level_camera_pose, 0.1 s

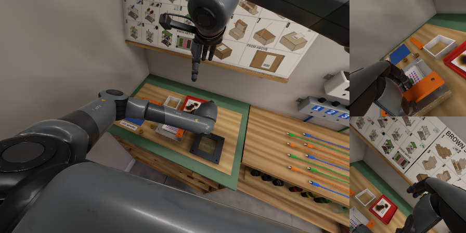R 77 257 377, 0 100 0, 27 0 96, 96, tips 17 -13 122, 29 106 123, 6 107 125, -18 107 121. L 49 610 361, 2 100 2, 91 -1 -42, 26, tips 17 -24 124, 25 -67 124, 6 -67 124, -14 -43 57. Base. Head 16 56. Camera 710, 0 83 56, 100 0 0
R519564344500600500527500596096t500500500i500500500m500500500r500500500 L512652340502600502591499458026t500500500i500500500m500500500r500500500 B500500500 E500500

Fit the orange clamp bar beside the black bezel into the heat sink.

L512653340502600502591499458011t502474492i499513496m500513495
